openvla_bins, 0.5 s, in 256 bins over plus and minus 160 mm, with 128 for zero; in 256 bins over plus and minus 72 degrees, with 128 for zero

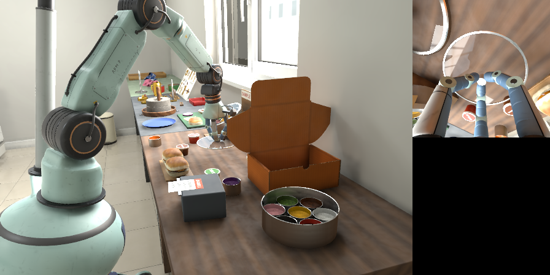R 47 0 1226, 14 91 40, -94 25 -23, 12, tips 0 -13 146, 13 7 145, -13 8 146. Base. Camera 444, -5 -95 -30

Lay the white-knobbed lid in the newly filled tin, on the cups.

124 95 112 128 129 128 0 128 128 128 128 128 128 128 128 128 128 128 128
